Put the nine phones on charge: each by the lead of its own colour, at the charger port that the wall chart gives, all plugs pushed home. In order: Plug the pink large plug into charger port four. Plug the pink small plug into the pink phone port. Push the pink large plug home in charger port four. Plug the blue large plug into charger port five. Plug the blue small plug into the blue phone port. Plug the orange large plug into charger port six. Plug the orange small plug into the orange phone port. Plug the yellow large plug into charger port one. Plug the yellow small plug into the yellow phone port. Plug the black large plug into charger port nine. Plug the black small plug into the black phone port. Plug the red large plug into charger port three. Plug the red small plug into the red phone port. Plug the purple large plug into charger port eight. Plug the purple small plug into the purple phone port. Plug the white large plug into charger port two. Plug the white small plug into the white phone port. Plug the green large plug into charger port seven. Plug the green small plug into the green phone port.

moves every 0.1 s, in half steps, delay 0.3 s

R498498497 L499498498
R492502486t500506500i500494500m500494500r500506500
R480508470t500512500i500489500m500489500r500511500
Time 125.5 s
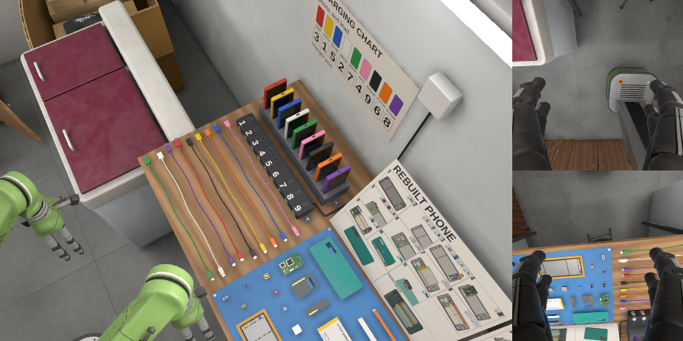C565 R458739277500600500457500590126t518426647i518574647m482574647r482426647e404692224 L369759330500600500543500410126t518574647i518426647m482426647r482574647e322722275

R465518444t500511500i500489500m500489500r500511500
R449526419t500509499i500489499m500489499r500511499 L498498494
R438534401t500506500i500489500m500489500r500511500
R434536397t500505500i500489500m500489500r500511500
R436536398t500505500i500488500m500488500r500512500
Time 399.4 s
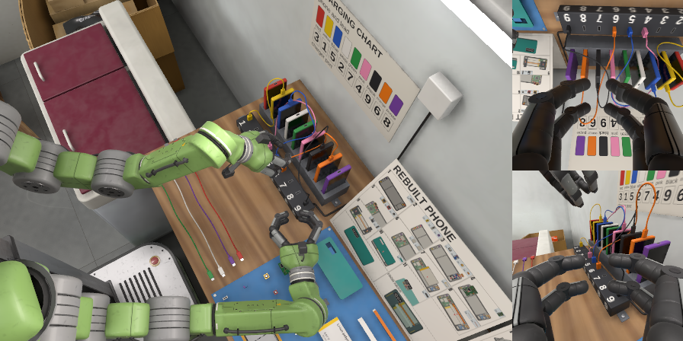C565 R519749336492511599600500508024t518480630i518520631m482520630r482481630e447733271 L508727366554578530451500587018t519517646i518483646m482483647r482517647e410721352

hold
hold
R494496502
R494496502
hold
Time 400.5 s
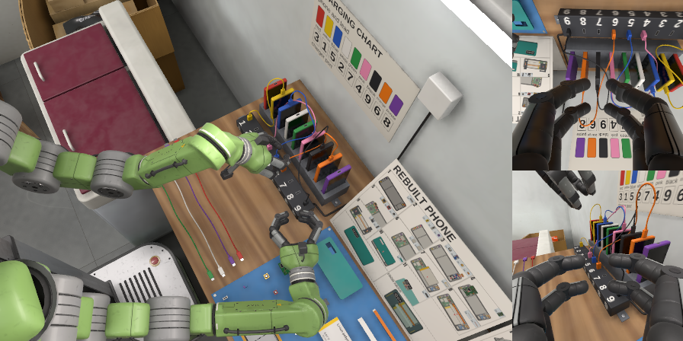C565 R519749336492511599600500508024t518480630i518520631m482520630r482481630e446733271 L508727366554579530451500587024t519520648i518480647m482480648r482520648e410721352

Lt500533496i500462495m500463495r500538495
Lt500520495
Lt500509498
Lm500497499
Lt500501500
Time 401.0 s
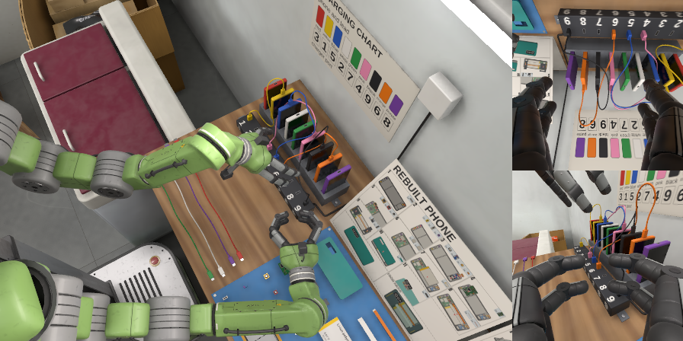C565 R519749336492511599600500508024t518480630i518520631m482520630r482481630e446733271 L508727366554579530451500587126t519571648i518428647m482429648r482572647e410721352

R496498501 Lt500496500i500502500m500501500r500499500
R488498497500496500500 L485504506498494501500t500490500i500508500m500507500r500493500
R475498494500490500500 L468512514496484501500t500488500i500512500m500512500r500488500
R453498488501478502500 L445524527493472500500t500489500i500512500m500511500r500489500
R431496482501466502500 L422534536490460503500t500492500i500511500m500511500r500489500
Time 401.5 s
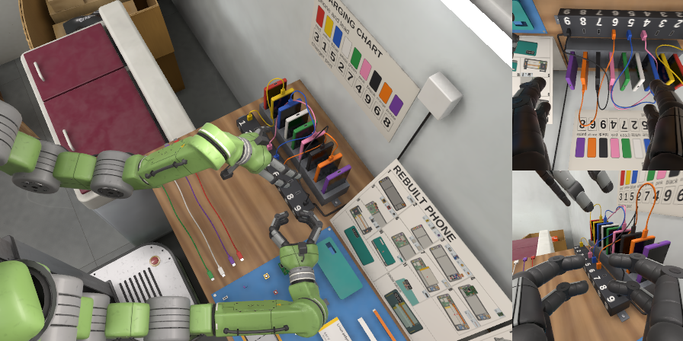C565 R518749336491511599600500509024t518480630i518520631m482520630r482481630e446733271 L507728367553579531449500586125t519571647i518429647m482429647r482572647e410721352

R420496477502460499500 L410540543488454504500t500494500i500512500m500511500r500489500
R418498477500458500500 L408544547488452504500t500496500i500512500m500511500r500489500
R431500482500464500500 L409548549486450505500t500495500i500511500m500511500r500489500
R453500488499474498500 L413552551486450505500t500493500i500512495m500511497r500489498
R474500495500484500500 L417556553486450505500t500492499i500512490m500511493r500489493
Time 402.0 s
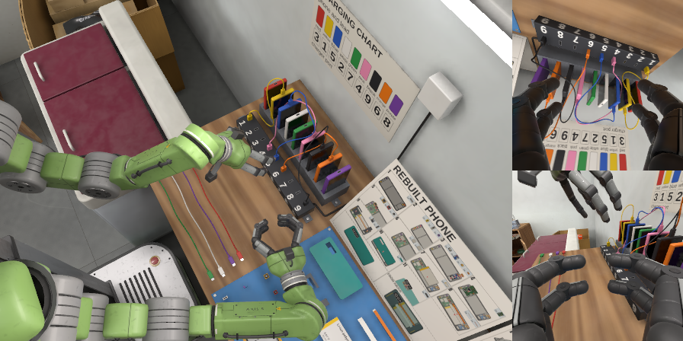C565 R500748331464510593593500536024t518480630i518520631m482520630r482480630e446731270 L487737376539583539423506563093t519557647i518448647m482447647r482553647e398727354

L420556553486450505500t500491499i500512485m500512487r500488488e462512516
L420556553488450507500t500491497i500511488m500512486r500488486e465512514
L421556555488450507500t500491493i500511493m500511490r500489490
L420558553488450504500t500491490i500511497m500511495r500490494
L419562551488452504500t500488487i500511499m500510499r500490498
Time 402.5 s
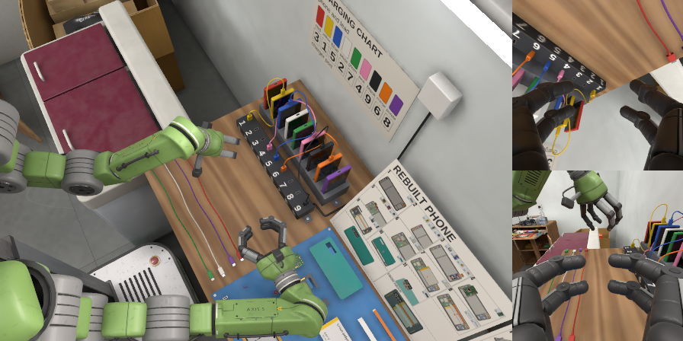C565 R494748329453510587588500548024t518480630i518520631m482520630r482480630e447728271 L463753391515590541402508517058t519543645i518469632m482468633r482533634e385731358

L420562550488454504500t500489491i500505500m500505500r500495500
L421564547488454504500t500491494i500505500m500505500r500495500
L422564546488454504500t500494498m500504500r500495500
L424562545489456506500t500495499
L438550537491466504500t500494500
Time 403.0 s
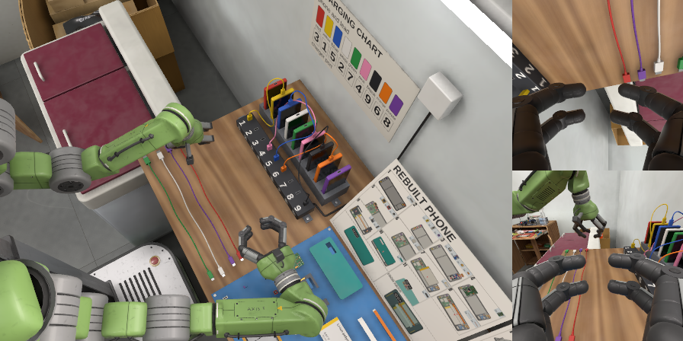C565 R494748329452510587588500548024t518480630i518520631m482520630r482480630e447728271 L443769403497594533403505477033t519528631i518479631m482478631r482523631e375733360

L456534525494476502500t500497499i500501499m500501499r500499499
L475518514498488501500t500494498i500508497m500507497r500493497
L490504503500496500500t500497500i500500501m500501500r500500501
Lt500497500i500504499m500504499r500496499
Lt500500502i500496502m500497502r500503502
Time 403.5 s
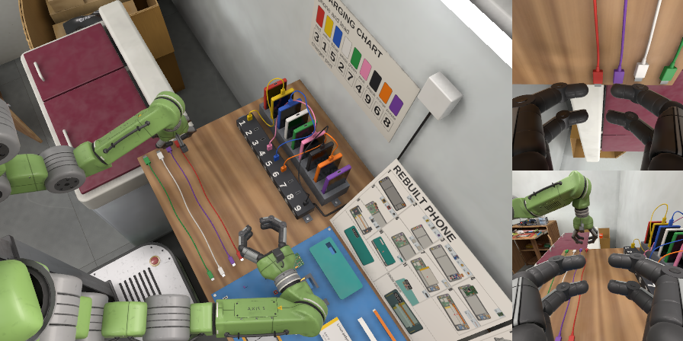C565 R494748329452510587588500548024t518480630i518520631m482520630r482480630e447728271 L429780412486596524413500451022t519521629i518483629m482482630r482518630e370734361

Lt500500501
Lr500503501
L500500500
R499500498
hold
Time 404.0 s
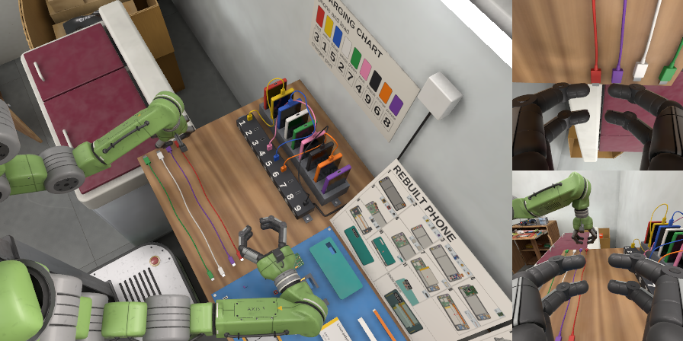C565 R494748329452510587588500548024t518480630i518520631m482520630r482480630e447728271 L429780411487596524413500451020t519519631i518482631m482482631r482518631e370734361

hold
R497498500
hold
L498504504
L494516515
L488528521500498500500
L488534524
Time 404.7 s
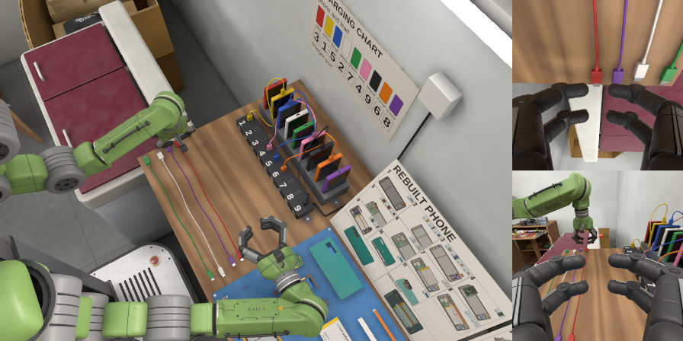C565 R494748329452510587588500548024t518480630i518520631m482520630r482480630e448728271 L429780412487596524413500451021t519519631i518482631m482482631r482519631e371734361

L490534520
Re503498500 L494530509e498520501
L498522501
L501514502
L504508502
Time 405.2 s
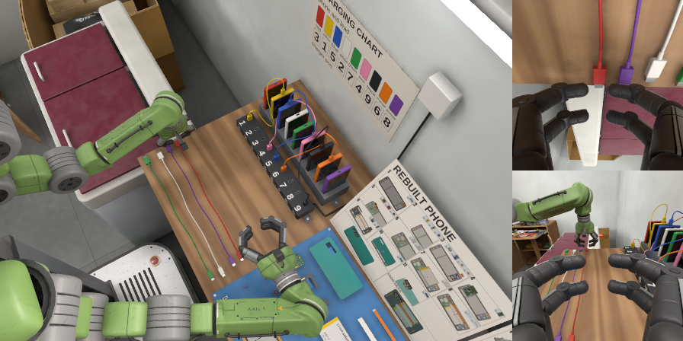C565 R494748329452510587588500548024t518480630i518520631m482520630r482480630e448728271 L427788417486596523413500450021t519519631i518482631m482482631r482519631e371738362

L509504506
L514504509
L516502511
L514502509
L508504504
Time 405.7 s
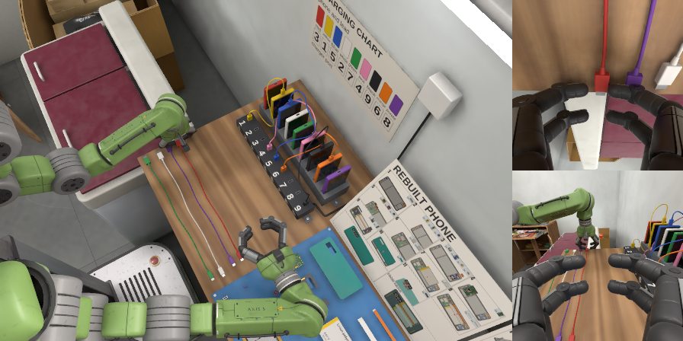C565 R494748329452510587588500548024t518480630i518520631m482520630r482480630e448728271 L429791418486596524413500450020t519518630i518482631m482482631r482519631e373739364

L501504502
hold
hold
Lt499500501
Li500499500
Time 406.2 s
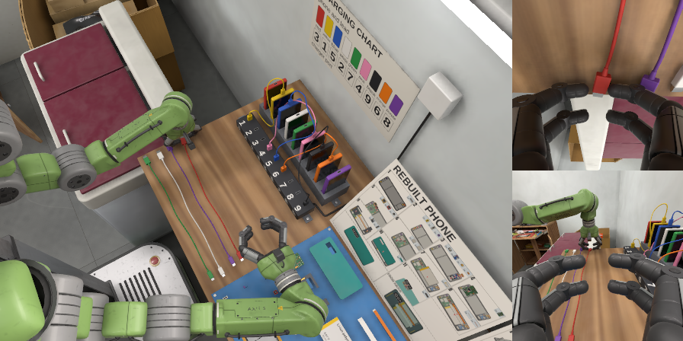C565 R494748329452510587588500548024t518480630i518520631m482520630r482480630e448728271 L432792419486596524413500450020t519518630i518482630m482482631r482519631e375739365

hold
Lt500501501
hold
Rt500499501i500501501m500501501r500499501
Rt500491509i500510509m500510509r500490509 Lt500502501i500499501
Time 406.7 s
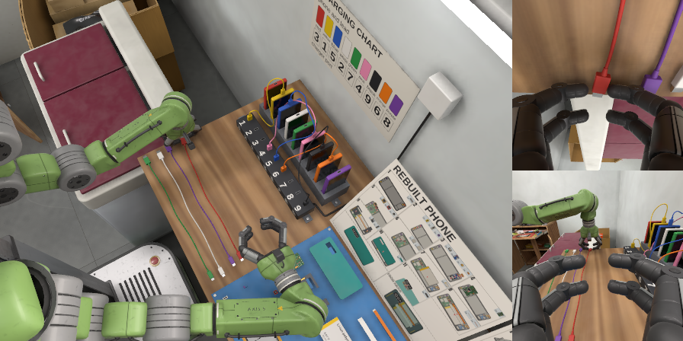C565 R494748329452510587588500548024t518480630i518520631m482520630r482480630e448728271 L432792419486596524413500450020t518518630i518481630m482482631r482519631e375739365

Rt500472517i500529517m500529517r500471517
Rt500459515i500544515m500544515r500455515
Rt501462508i500540508m500540508r500460508
Rt501473500i500527500m500527500r500473500 Lt501502501
Rt500486498i500513498m500514498r500487498
hold
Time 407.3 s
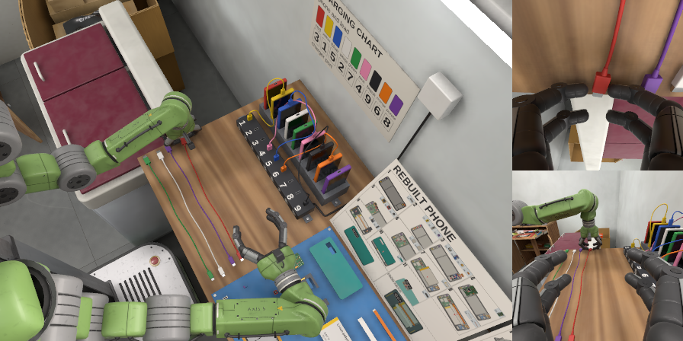C565 R494748329452510587588500548104t518440648i518561649m482560649r482439648e448728271 L432792419486596524413500450021t518518631i518481630m482482631r482519631e375739365

hold
Rt500499500
R495498504499498496500t500509500i500496500m500495500r500504500 Lt500496500i500504500m500505500r500495500
R488498514499494488500t500513500i500491500m500490500r500510500 Lt500495500i500505500
R482496526499490478500t500512500i500489500m500488500r500512500 Lm500505500r500495500
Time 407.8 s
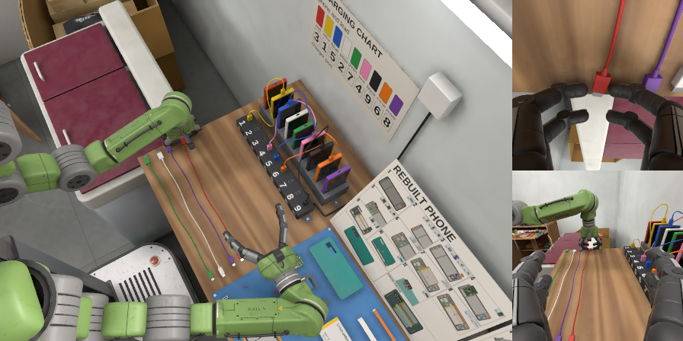C565 R494748329452510587588500548126t518426646i518573647m482574647r482427647e448728271 L432792419486596524413500450021t519519631i518481630m482482631r482519631e375739365

R481496537497490467500t500508500i500490500m500489500r500511500 Lt500497500i500505500m500505500r500495500
R482494546496492458500t500506500i500490500m500489500r500511500 Lt499502500i500499500m500505500r500495500
R483496550495492454500i500490500m500489500r500511500 Li500499500m500505500r500495500
R483494553497492450500t500504500i500490500m500489500r500511500 Lm500505500r500495500
R483494553497494450500t500506500i500490500m500489500r500511500 Lm500505500r500495500
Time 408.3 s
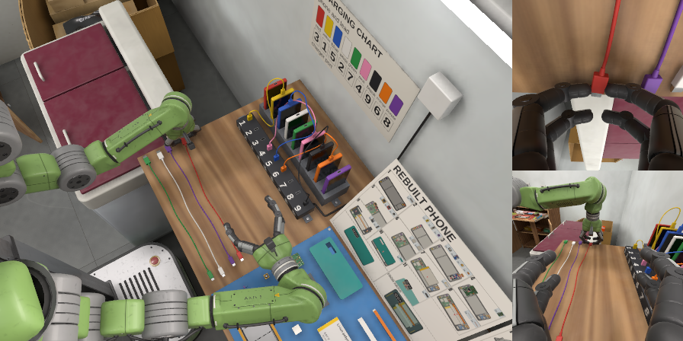C565 R490748338451526583581478555099t518443647i518558647m482557647r482444647e445729274 L432792419486596524413500450014t518516630i518485630m482490631r482511631e375739365

R483494553496494448500t500507500i500490500m500489500r500511500 Lt500499500i500501500m500501499r500499499
R483496550496494448500t500508500i500489500m500489500r500511500 Lt500495499i500506498m500505497r500495497
R483496548496494448500t500508500i500489500m500488500r500512500 L497496500t500492497i500510496m500509494r500491494
R484494542496496448500t500508500i500489500m500488500r500512500 L499488498t500492496i500512494m500511493r500489493
R482494539496496448500t500508500i500488500m500488500r500512500 L500478500t500495498i500508496m500507496r500493496
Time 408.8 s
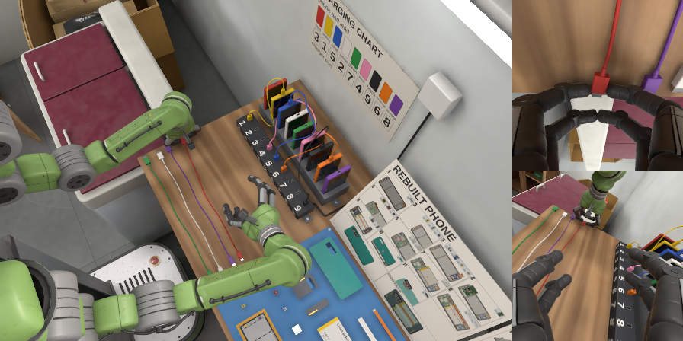C565 R486748351462548579561449561077t518451647i518544647m482542647r482459647e438734279 L432792419486596524413500450014t518515630i518485630m482493630r482507630e375739365

R481496534496494448500t500509500i500488500m500488500r500512500 L502464499t501497499i500506498m500504498r500496498
R480496530496494448500t500512500i500487500m500488500r500511500 L511458494495500496500
R479496528496494448500t500512500i500494500m500494500r500506500 L536458485483500490500
R479498528494494449500t500512500i500493500m500495500r500504500 L560464480471500485500
R479498528494494449500t500503499i500496499m500497499r500503499 L580470473462500479500t500496498i500507496m500506497r500494497
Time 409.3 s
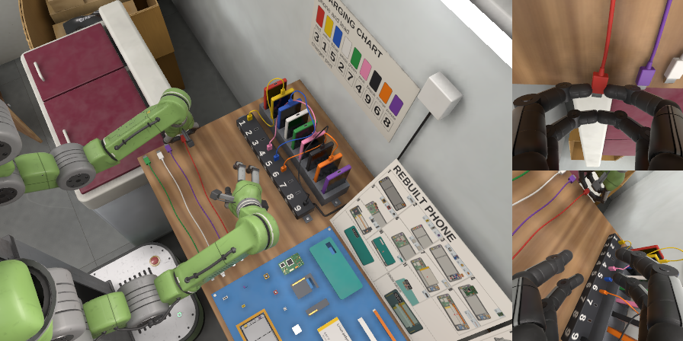C565 R482748362489566575523429566042t518467647i518525647m482523647r482477647e429738281 L434785418488597521413500450012t519514630i518486630m482494630r482506630e376737365

R477500530494492449500t500504498i500489497m500491497r500509497 L591472468456500475500t499495498i500508496
R477498530496492448500t500504500i500498500m500499500r500501500 L593474467455500474500t499494497i500509495m500508495r500492495
R477498530497492450500t500504500 L588474464457500473500i500510495m500509495r500491495
R480502530495494454500t500503501i500503501 L576474458457500473500t500493496i500511494m500510494r500490494
R486506531496494458500t500501500i500498499m500498499r500502499 L565474451455500474500i500512494
